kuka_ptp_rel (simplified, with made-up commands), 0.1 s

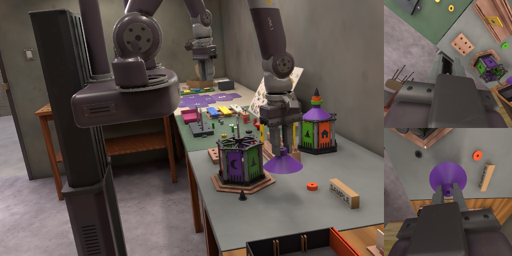R joints -3 29 42 97 -2 12 -95, 392 -174 156, 1 -1 -100, 99 17 1, 24. L joints 32 2 30 122 0 26 0, 291 331 298, 0 0 -100, 52 -85 0, 26. Torso joints 854. Base. Camera 84 -974 475, 9 96 -27, 99 -13 -11

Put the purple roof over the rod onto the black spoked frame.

R: PTP_REL {A1 -2.66, A2 -3.42, A3 -0.81, A4 2.39, A5 -0.02, A6 1.79, A7 4.22}
R: GRIP(17.2)
